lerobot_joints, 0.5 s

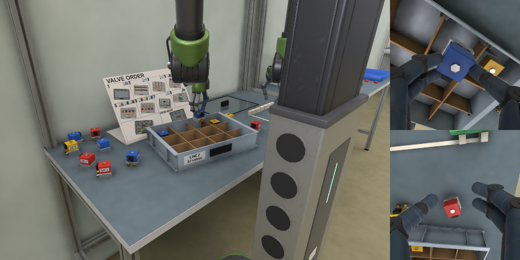R joints 65 -10 108 36 -81 115, 288 -511 151, 0 0 -100, -100 0 0, 44, tips 0 -31 146, 12 30 147, -12 30 147. L joints -43 18 71 25 -57 139, 456 -186 123, 0 1 -100, 23 -97 -1, 33, tips 0 27 145, 12 -23 146, -12 -25 146. Torso joints 816. Base. Camera -319 583 512, 66 -63 -41, -69 -73 1
{"right_j1.pos": 64.7, "right_j2.pos": -9.6, "right_j3.pos": 108.1, "right_j4.pos": 36.0, "right_j5.pos": -80.8, "right_j6.pos": 115.1, "right_grip.pos": 35, "right_thumb_x.pos": 0.0, "right_thumb_y.pos": -30.7, "right_thumb_z.pos": 145.7, "right_index_x.pos": 11.5, "right_index_y.pos": 29.6, "right_index_z.pos": 146.8, "right_middle_x.pos": -11.5, "right_middle_y.pos": 30.1, "right_middle_z.pos": 146.9, "left_j1.pos": -43.4, "left_j2.pos": 18.1, "left_j3.pos": 70.7, "left_j4.pos": 24.6, "left_j5.pos": -56.8, "left_j6.pos": 139.1, "left_grip.pos": 27, "left_thumb_x.pos": 0.0, "left_thumb_y.pos": 26.5, "left_thumb_z.pos": 144.8, "left_index_x.pos": 11.5, "left_index_y.pos": -23.2, "left_index_z.pos": 146.3, "left_middle_x.pos": -11.5, "left_middle_y.pos": -24.9, "left_middle_z.pos": 146.1, "t1.pos": 816.2, "forward.pos": 0.0, "left.pos": 0.0, "turn_left.pos": 0.0}

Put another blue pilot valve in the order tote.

{"right_j1.pos": 64.7, "right_j2.pos": -9.6, "right_j3.pos": 108.1, "right_j4.pos": 36.0, "right_j5.pos": -80.8, "right_j6.pos": 115.1, "right_grip.pos": 34, "right_thumb_x.pos": 0.0, "right_thumb_y.pos": -30.2, "right_thumb_z.pos": 145.7, "right_index_x.pos": 11.5, "right_index_y.pos": 29.8, "right_index_z.pos": 146.8, "right_middle_x.pos": -11.5, "right_middle_y.pos": 29.4, "right_middle_z.pos": 147.2, "left_j1.pos": -43.5, "left_j2.pos": 20.3, "left_j3.pos": 58.1, "left_j4.pos": 27.6, "left_j5.pos": -47.4, "left_j6.pos": 134.0, "left_grip.pos": 15, "left_thumb_x.pos": 0.0, "left_thumb_y.pos": 12.2, "left_thumb_z.pos": 140.8, "left_index_x.pos": 11.5, "left_index_y.pos": -9.1, "left_index_z.pos": 141.8, "left_middle_x.pos": -11.5, "left_middle_y.pos": -14.4, "left_middle_z.pos": 143.5, "t1.pos": 816.3, "forward.pos": 0.1, "left.pos": 0.0, "turn_left.pos": 0.0}
